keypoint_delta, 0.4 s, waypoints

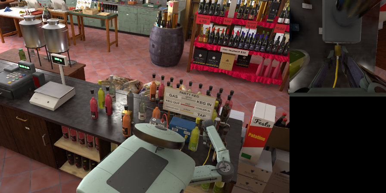R 540 1230 1267, 29 94 17, 91 -21 -36, 17. Base. Camera 1306, 2 54 84, 100 -3 0

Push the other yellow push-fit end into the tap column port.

R504501509517496499486503512 B500500500
